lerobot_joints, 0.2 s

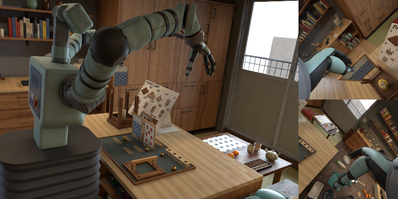R joints 36 129 -9 104 145 -82 41, 380 -407 526, 0 0 -100, 100 0 0, 81, tips 13 -10 103, 18 89 104, 3 89 105. L joints 114 72 -112 59 124 -109 129, 551 519 399, 5 -11 -99, 0 -99 11, 0, tips 13 -33 104, 18 -47 104, 4 -46 103. Torso joints 305. Base. Camera -251 -1069 664, 53 80 -27, 84 -53 8
{"right_j1.pos": 36.0, "right_j2.pos": 129.1, "right_j3.pos": -8.7, "right_j4.pos": 104.0, "right_j5.pos": 145.5, "right_j6.pos": -81.5, "right_j7.pos": 40.6, "right_grip.pos": 100, "right_thumb_x.pos": 12.6, "right_thumb_y.pos": -10.3, "right_thumb_z.pos": 103.3, "right_index_x.pos": 17.8, "right_index_y.pos": 89.0, "right_index_z.pos": 104.3, "right_middle_x.pos": 3.4, "right_middle_y.pos": 89.5, "right_middle_z.pos": 105.3, "left_j1.pos": 113.8, "left_j2.pos": 72.1, "left_j3.pos": -112.3, "left_j4.pos": 59.1, "left_j5.pos": 123.8, "left_j6.pos": -109.0, "left_j7.pos": 129.5, "left_grip.pos": 1, "left_thumb_x.pos": 13.0, "left_thumb_y.pos": -33.3, "left_thumb_z.pos": 104.4, "left_index_x.pos": 18.3, "left_index_y.pos": -46.6, "left_index_z.pos": 104.4, "left_middle_x.pos": 4.1, "left_middle_y.pos": -46.1, "left_middle_z.pos": 102.6, "t1.pos": 304.7, "forward.pos": 0.0, "left.pos": 0.0, "turn_left.pos": 0.0}

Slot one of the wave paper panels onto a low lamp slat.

{"right_j1.pos": 36.1, "right_j2.pos": 129.2, "right_j3.pos": -8.7, "right_j4.pos": 104.0, "right_j5.pos": 145.5, "right_j6.pos": -81.5, "right_j7.pos": 40.6, "right_grip.pos": 100, "right_thumb_x.pos": 12.6, "right_thumb_y.pos": -10.2, "right_thumb_z.pos": 103.3, "right_index_x.pos": 17.8, "right_index_y.pos": 89.0, "right_index_z.pos": 104.3, "right_middle_x.pos": 3.4, "right_middle_y.pos": 89.4, "right_middle_z.pos": 105.3, "left_j1.pos": 113.0, "left_j2.pos": 72.4, "left_j3.pos": -112.2, "left_j4.pos": 59.8, "left_j5.pos": 122.9, "left_j6.pos": -107.9, "left_j7.pos": 129.6, "left_grip.pos": 0, "left_thumb_x.pos": 13.1, "left_thumb_y.pos": -44.1, "left_thumb_z.pos": 100.5, "left_index_x.pos": 17.7, "left_index_y.pos": -41.3, "left_index_z.pos": 102.5, "left_middle_x.pos": 4.1, "left_middle_y.pos": -41.6, "left_middle_z.pos": 100.2, "t1.pos": 304.7, "forward.pos": -0.1, "left.pos": 0.0, "turn_left.pos": 0.0}
